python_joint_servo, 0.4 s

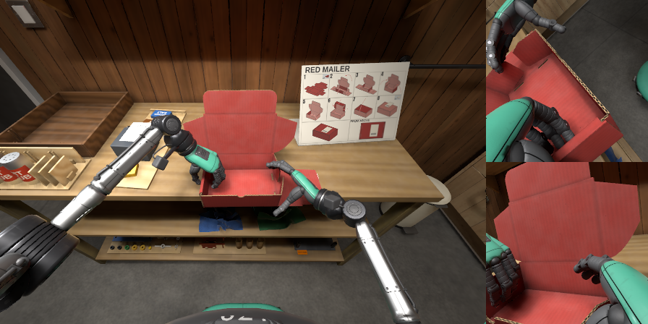R joints -10 15 -2 108 79 -44 -15, 434 -85 924, 12 83 -54, 94 8 32, 96, tips 15 -27 114, 21 120 115, 4 121 116, -13 122 112, -28 118 91. L joints 40 29 -39 86 70 -87 -61, 468 117 906, 1 14 -99, 9 99 14, 35, tips 15 -22 124, 21 -72 125, 4 -72 125, -13 -72 122, -27 -74 109. Torso joints 345. Base. Head 0 45. Camera 98 0 1402, 68 0 -73, 0 -100 0
right.servo_j([-0.178, 0.260, -0.041, 1.889, 1.371, -0.770, -0.254])
right.gripper.move(0.096)
right.move_thumb(0.015, -0.027, 0.114)
right.move_index(0.021, 0.120, 0.115)
right.move_middle(0.004, 0.121, 0.116)
right.move_ring(-0.013, 0.122, 0.112)
right.move_little(-0.028, 0.118, 0.091)
left.servo_j([0.698, 0.501, -0.681, 1.502, 1.213, -1.527, -1.071])
left.gripper.move(0.035)
left.move_thumb(0.015, -0.022, 0.124)
left.move_index(0.021, -0.072, 0.125)
left.move_middle(0.004, -0.072, 0.125)
left.move_ring(-0.013, -0.072, 0.122)
left.move_little(-0.027, -0.074, 0.109)
torso.move(0.345)
base.move(0.000, 0.000, 0.000)
head.move(-0.001, 0.785)

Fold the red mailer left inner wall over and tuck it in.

right.servo_j([-0.177, 0.260, -0.041, 1.886, 1.373, -0.771, -0.255])
right.move_thumb(0.016, -0.028, 0.114)
right.move_little(-0.028, 0.117, 0.092)
left.servo_j([0.658, 0.576, -0.537, 1.586, 1.336, -1.533, -1.005])
left.move_ring(-0.012, -0.072, 0.122)
left.move_little(-0.028, -0.074, 0.109)
head.move(-0.003, 0.785)
